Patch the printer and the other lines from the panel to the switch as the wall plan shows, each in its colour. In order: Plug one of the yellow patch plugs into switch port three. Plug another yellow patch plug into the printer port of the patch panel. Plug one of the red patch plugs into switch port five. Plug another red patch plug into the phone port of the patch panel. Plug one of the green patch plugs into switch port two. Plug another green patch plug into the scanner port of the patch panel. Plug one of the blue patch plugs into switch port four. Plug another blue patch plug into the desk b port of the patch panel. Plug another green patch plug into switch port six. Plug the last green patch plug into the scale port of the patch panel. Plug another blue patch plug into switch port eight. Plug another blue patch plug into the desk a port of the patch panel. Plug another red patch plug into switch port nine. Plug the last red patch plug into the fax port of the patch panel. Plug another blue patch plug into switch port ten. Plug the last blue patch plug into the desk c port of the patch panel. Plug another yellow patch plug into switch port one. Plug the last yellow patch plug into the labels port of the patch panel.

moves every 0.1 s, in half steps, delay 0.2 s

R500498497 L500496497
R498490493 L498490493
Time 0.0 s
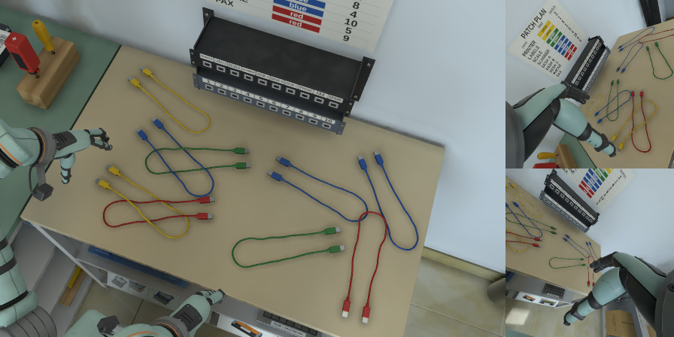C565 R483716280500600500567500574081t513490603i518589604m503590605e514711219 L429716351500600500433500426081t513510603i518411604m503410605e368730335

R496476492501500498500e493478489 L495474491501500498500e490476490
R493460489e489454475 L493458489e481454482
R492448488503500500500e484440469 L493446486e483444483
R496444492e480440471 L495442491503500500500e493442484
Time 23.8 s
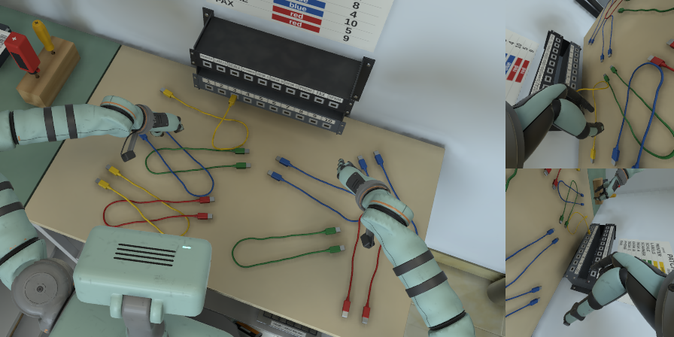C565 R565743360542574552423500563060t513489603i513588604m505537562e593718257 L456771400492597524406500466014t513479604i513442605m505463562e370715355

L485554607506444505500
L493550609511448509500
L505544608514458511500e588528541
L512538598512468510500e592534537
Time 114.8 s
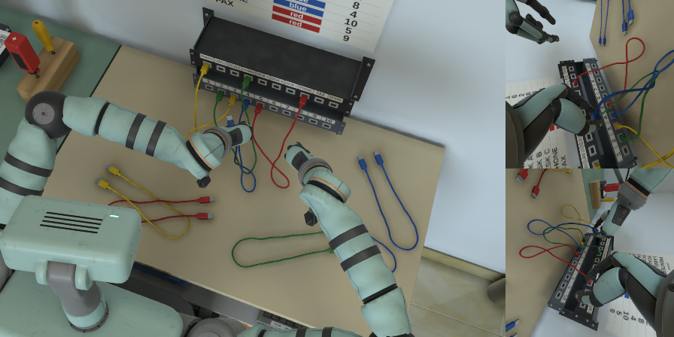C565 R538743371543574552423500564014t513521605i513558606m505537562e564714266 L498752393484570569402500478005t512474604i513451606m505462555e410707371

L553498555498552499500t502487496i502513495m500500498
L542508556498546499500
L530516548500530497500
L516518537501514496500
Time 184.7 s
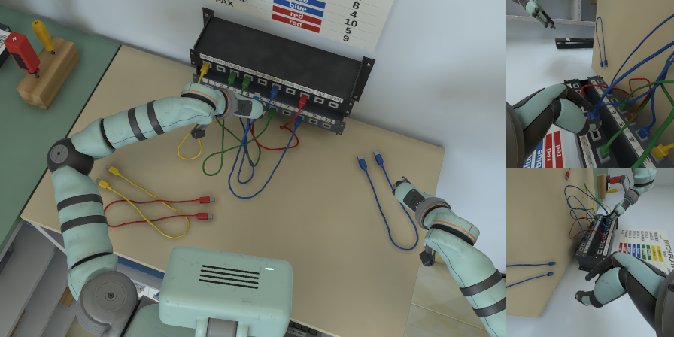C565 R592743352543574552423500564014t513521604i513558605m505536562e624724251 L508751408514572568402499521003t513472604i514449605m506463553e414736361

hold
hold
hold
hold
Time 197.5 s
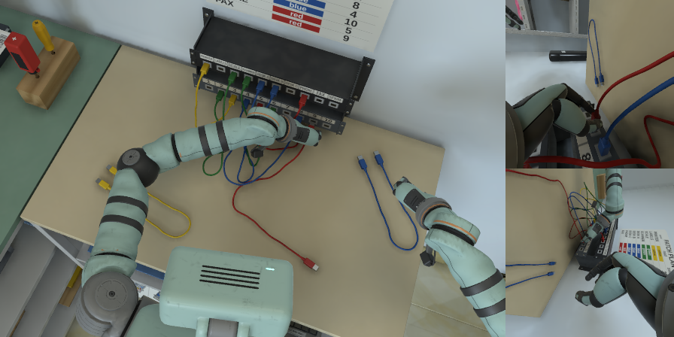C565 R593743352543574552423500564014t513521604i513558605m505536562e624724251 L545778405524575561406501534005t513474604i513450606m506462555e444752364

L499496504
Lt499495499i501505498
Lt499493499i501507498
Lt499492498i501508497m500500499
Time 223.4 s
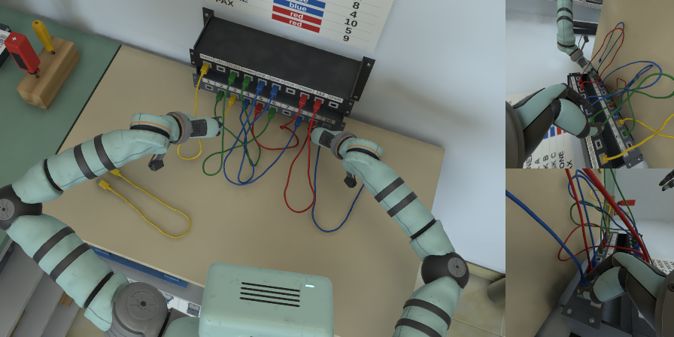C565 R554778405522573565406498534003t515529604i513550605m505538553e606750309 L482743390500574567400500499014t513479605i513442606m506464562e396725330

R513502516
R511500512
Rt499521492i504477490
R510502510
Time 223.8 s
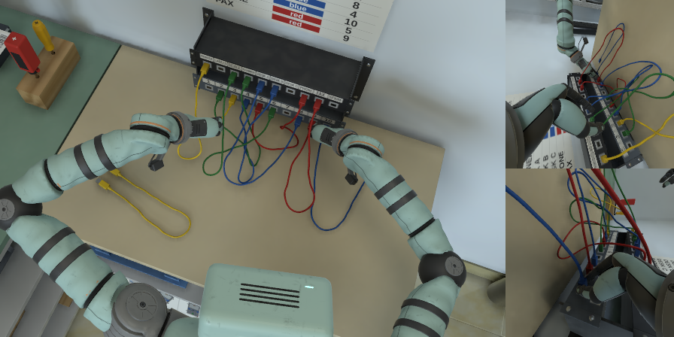C565 R554778407522573565406498534003t516528604i514550606m505538553e605750310 L482743390500574567400500499014t513479605i513442606m506464562e397725330

hold
Rt499516494i503482493
R505502507t499506498i501494498
R500502503t500499500i500501500
R500502497t500499500i500502500
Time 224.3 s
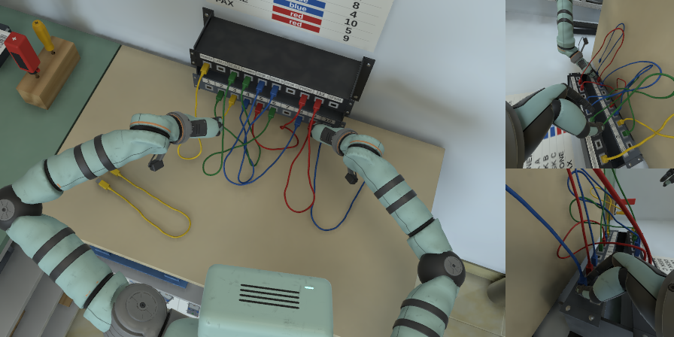C565 R554777407522573565406498534003t517528604i513549606m505538553e604750310 L482743390500574567400500499014t513479605i513442606m506464562e397725330

R498500493t500499500i500502500
R496498486t500499500i500502500
R495492481t500495500i500506500m500500501
R493482474t498494500m500500502
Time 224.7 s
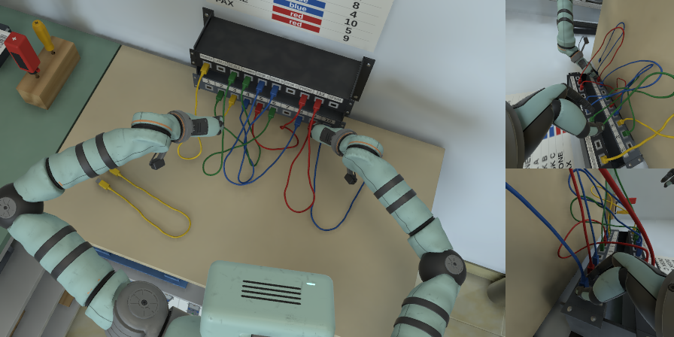C565 R554778407523573565406498535007t517526604i513552606m505538553e605750310 L483744391500575567400500499014t513479605i513442606m506464562e396725330

R491472470t497495500m500499503
R490470471t497499500m500499507
R495472472
R503474471501500498500m500501503
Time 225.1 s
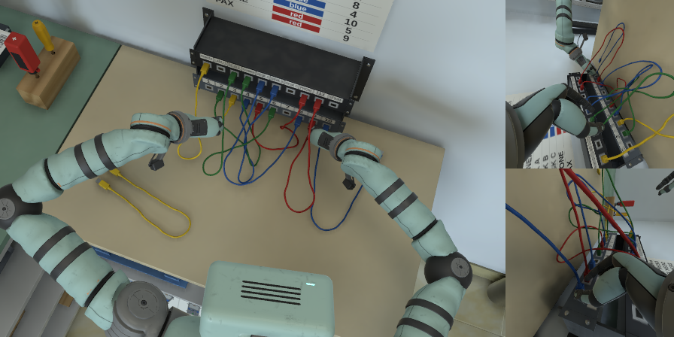C565 R553776403523572565406498535014t516521604i513557606m505538554e608748308 L483743390500574567400500499014t513479605i513442606m506464562e396725330

R519476471503502497500t499501500m500500502
R550484474503506497500
R579496480503510497500
R593510488504510498500m500500501
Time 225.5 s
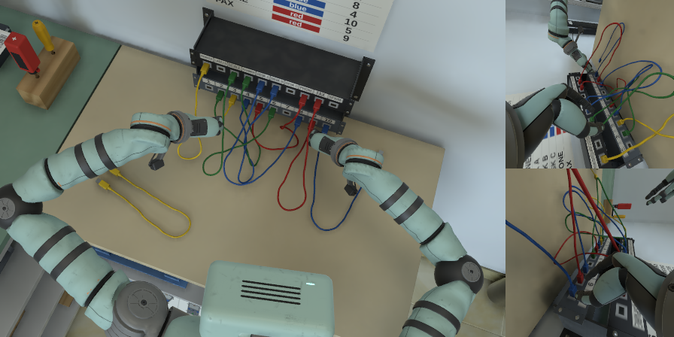C565 R553770396524571566407499535014t513521604i513558606m505537560e612746305 L483744390500574567400500499014t513479605i513442606m506464562e396725330

R598526495504510498500m500500501
R597542499504510498500
R588554503504510498500
R570564503503510497500
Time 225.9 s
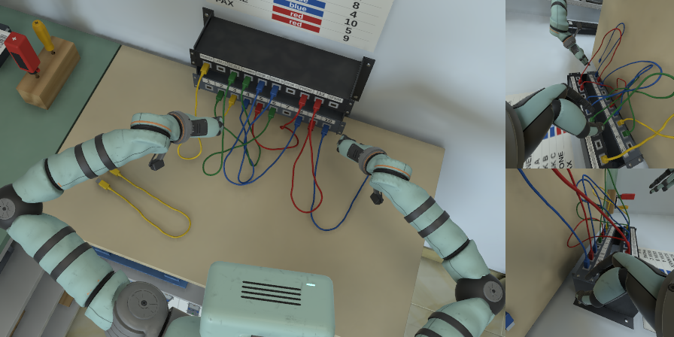C565 R570771394530569566409500541014t513521604i513558606m505537561e621747296 L483743390500574567400500499014t513479605i513442606m506464562e396725330

R551570501501508498500
R531560500501506498500
R514540499
R504520498
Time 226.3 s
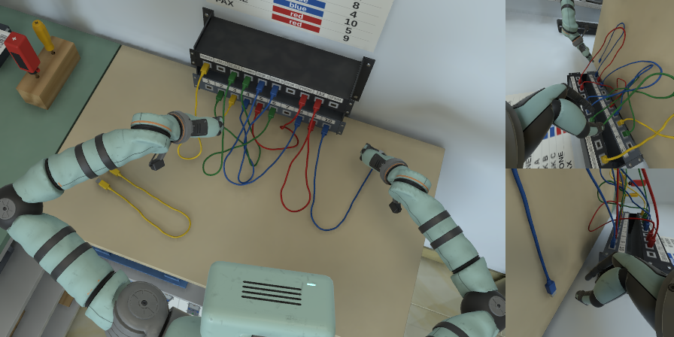C565 R589787395536567565412500548014t513521604i513558606m505537562e625755290 L483743390500574567400500499014t513479605i513442606m506464562e396725330

hold
hold
hold
R503510503
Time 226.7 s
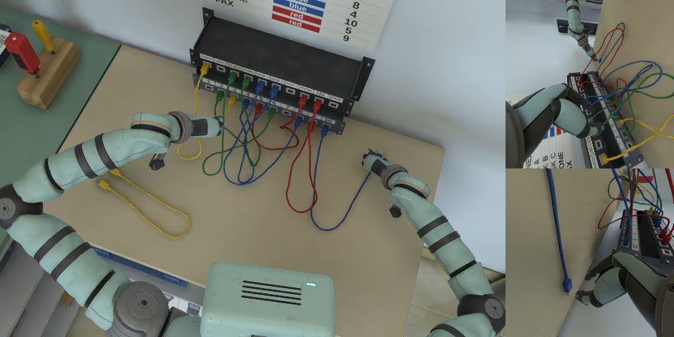C565 R591793395537567564413500549014t513521604i513558606m505537562e625758290 L483743390500574567400500499014t513479605i513442606m506464562e396725330

R506522508
R505526509
R504526508502502501500t500502500i500496499
R503520503t500505500i500493499
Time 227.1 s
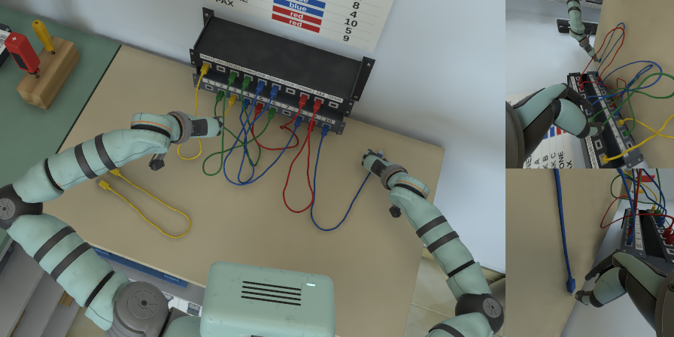C565 R592796396537567564413500549014t513521604i513558606m505537562e624759290 L483743390500574567400500499014t513479605i513442606m506464562e396725330

R501514498i500494500
Rt500504500i500496500
Rt500504500i500496500
Rt500504500i501496500
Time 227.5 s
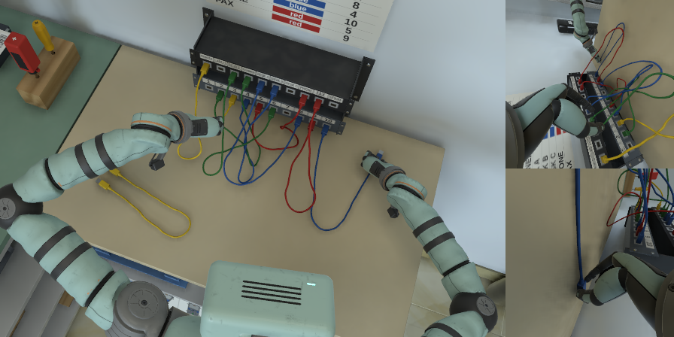C565 R593801398537567564414500550009t513524604i513553605m505537562e623762291 L483743390500574567400500499014t513479605i513442606m506464562e396725330

R498494496t500503499i501496499
R495476491t500507497i501492497m500500498e504484501
R488454483t501511496i502488495m500500497
R479428475
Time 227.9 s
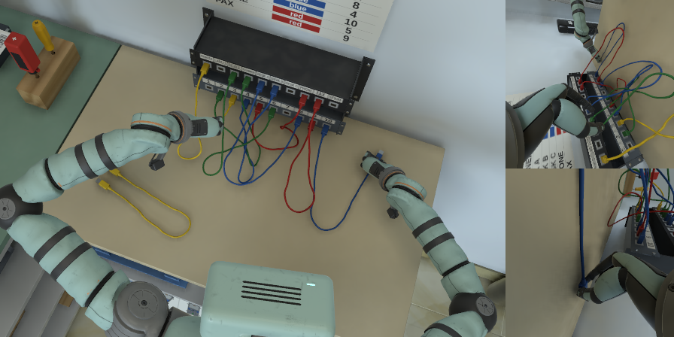C565 R592801398537567564414500550005t513526605i513551606m505537562e623763291 L483743390500574567400500499014t513479605i513442606m506464562e396725330

R467406470500498500500t501512496m500500497
R457398470m500500497
R451396475497496500500
R441400480
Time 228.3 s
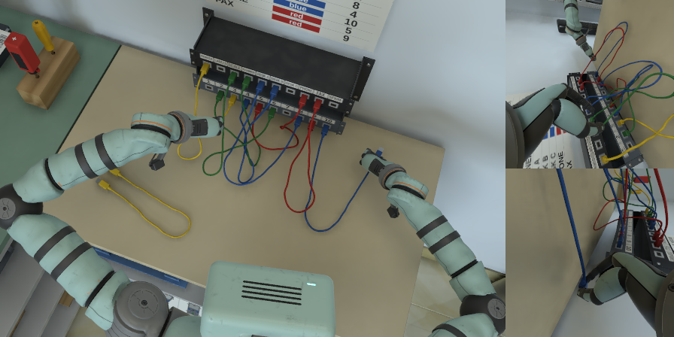C565 R588787393537567565413500550004t513527604i514549605m505537559e626755289 L483743390500574567400500499014t513479605i513442606m506464562e396725330

R433404484499496502500t502511497m500500497
R425410490499494502500
R419416495496492502500
R412422500496492502500m500501498
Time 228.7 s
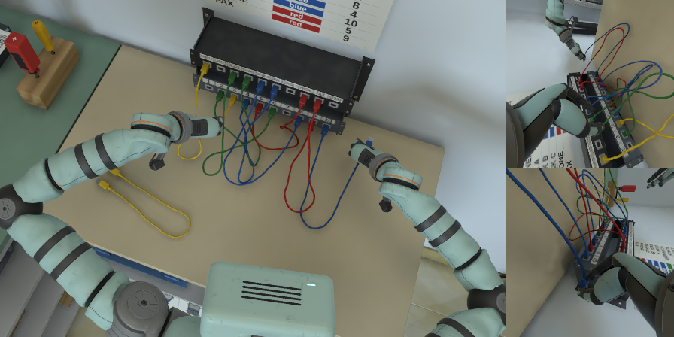C565 R575765389535567565412500548004t513527604i514550605m505537556e624744293 L483743390500574567400500499014t513479605i513442606m506464562e396725330

R407430506499494502500
R405440515499494502500
R401452522499492502500
R400470534499490502500
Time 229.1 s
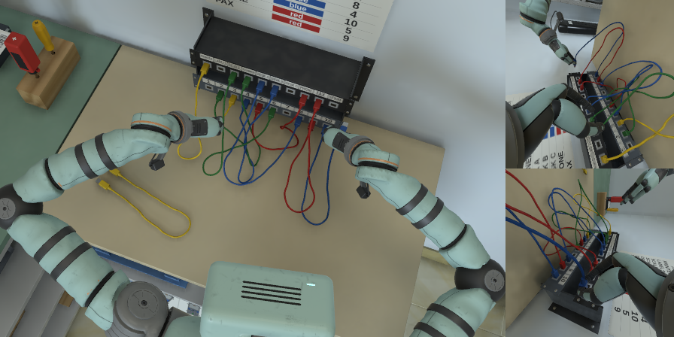C565 R555749389531569565410500543004t513527604i514550605m506538553e614733303 L483743390500574567400500499014t513479605i513442606m506464562e396725330

R405490546497490503500
R426520555497492503500
R452546559499492502500
R479550547
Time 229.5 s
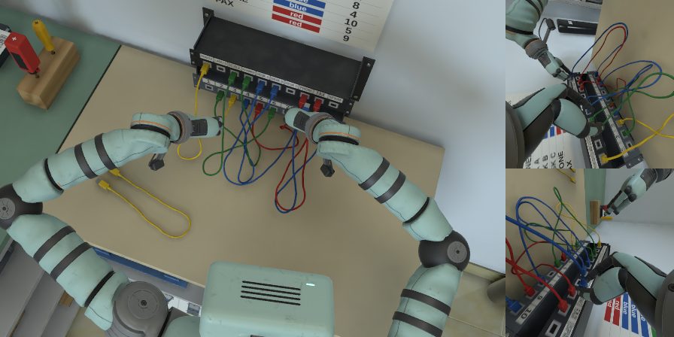C565 R533743398526572565407500537004t513527604i514550605m506538553e596729314 L483743390500574567400500499014t513479605i513442606m506464562e396725330

R497538532
R504518514
hold
hold
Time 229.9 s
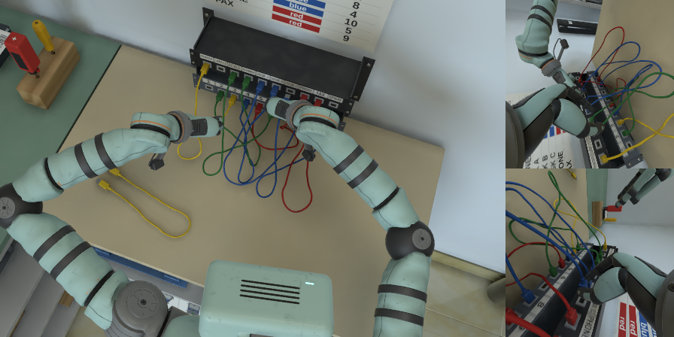C565 R526752409523573565406500533004t513527604i514550605m506538553e584734319 L483744390500574567400500499014t513479605i513442606m506464562e396725330

hold
R503498497
hold
R504498495
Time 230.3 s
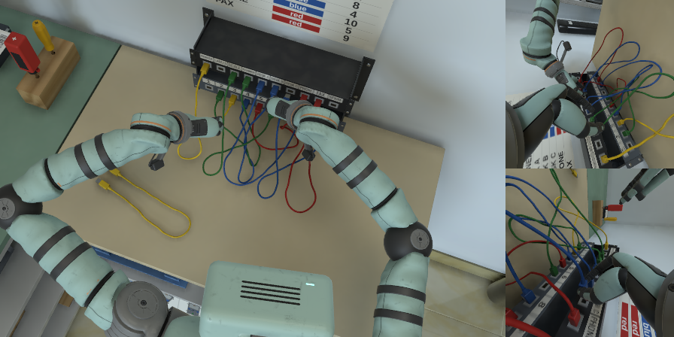C565 R526753409523572565406500533004t513527604i514550605m506538553e584735319 L483743390500574567400500499014t513479605i513442606m506464562e396725330

R504498495
hold
hold
Rt503512497
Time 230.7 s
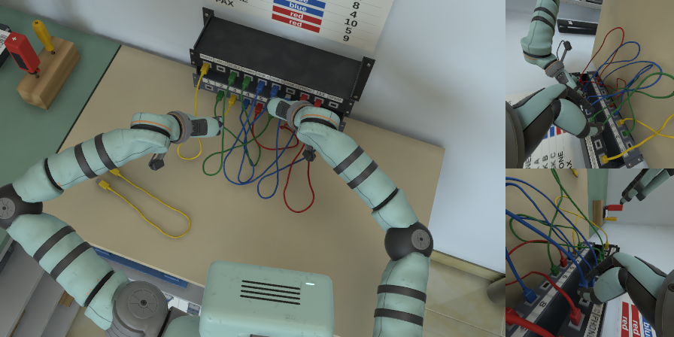C565 R526753409523572565406500533004t513527604i514550605m506538553e584735319 L483744390500574567400500499014t513479605i513442606m506464562e396725330

hold
hold
hold
hold
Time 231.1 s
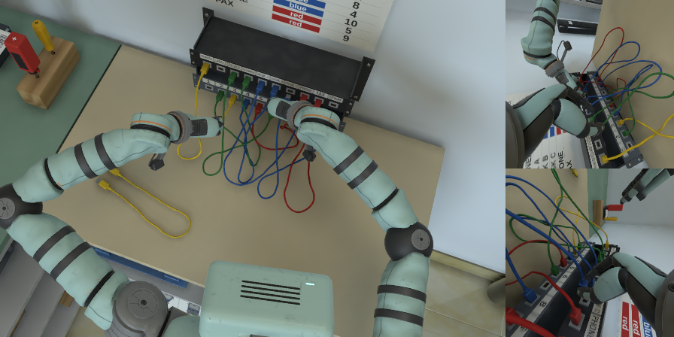C565 R526753409523572565406500533004t514527604i514550605m506538553e584735319 L483743390500574567400500499014t513479605i513442606m506464562e396725330

hold
hold
R503496500503498500500
R505494504506498499500
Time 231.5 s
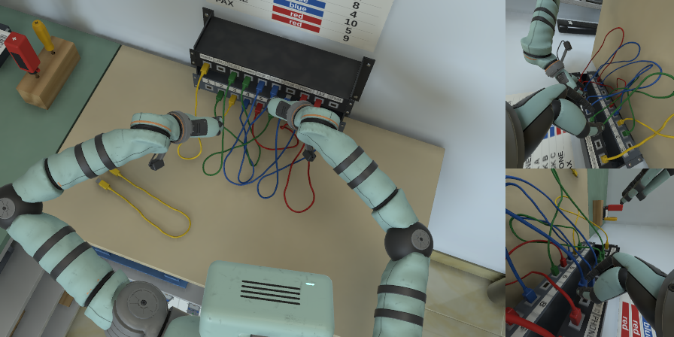C565 R526753409523572565406500533004t515527604i514550605m506538553e584735319 L483743390500574567400500499014t513479605i513442606m506464562e396725330

R505494504504498498500
R503496503
R503496503
R503496505
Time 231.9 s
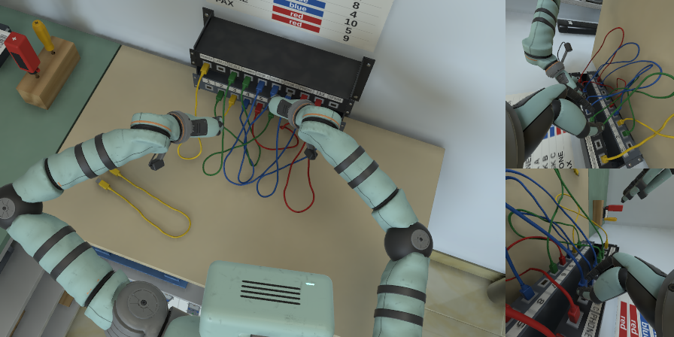C565 R527753410523570567405500532004t515527604i514550605m506538553e584736319 L483743390500574567400500499014t513479605i513442606m506464562e396725330

R505496507
R505496504
R504496501
Rt500510496i501490497
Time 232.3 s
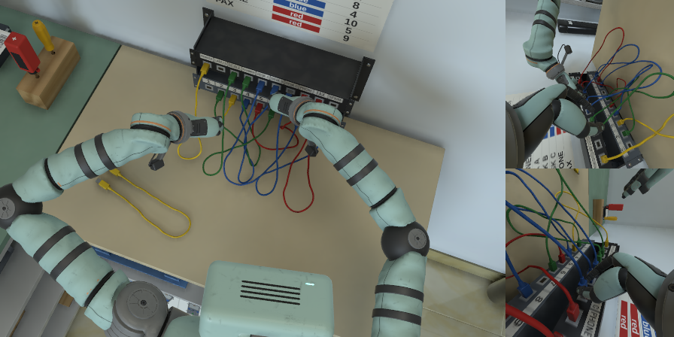C565 R528753412523570567405500532003t515528604i514549605m506538553e583736320 L483743390500574567400500499014t513479605i513442606m506464562e396725330

hold
hold
hold
hold
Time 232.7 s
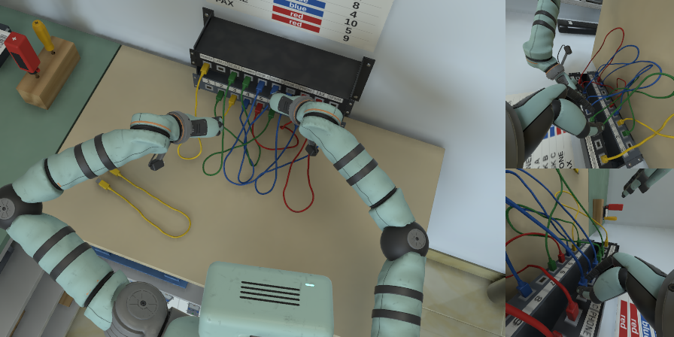C565 R528753412523570567405500532004t515528604i514550605m506538553e582736320 L483743390500574567400500499014t513479605i513442606m506464562e396725330

hold
hold
R506496499t500518493i503481492
R507496501t501527487i505472485
R509498502t501528486i505471484
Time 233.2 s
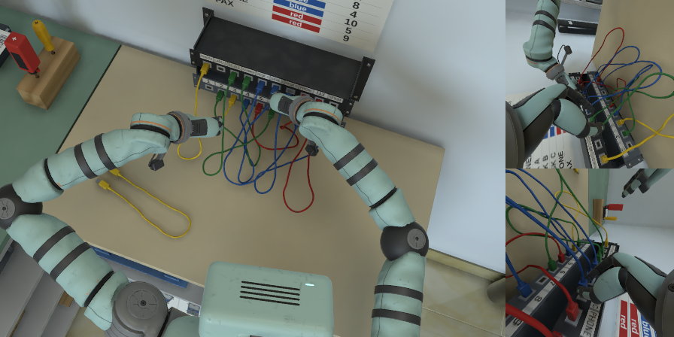C565 R528753413523570567405500532004t515528604i514550605m506538553e582736320 L483743390500574567400500499014t513479605i513442606m506464562e396725330

R509498505i506471484
R511498506
R511500506
R512500510
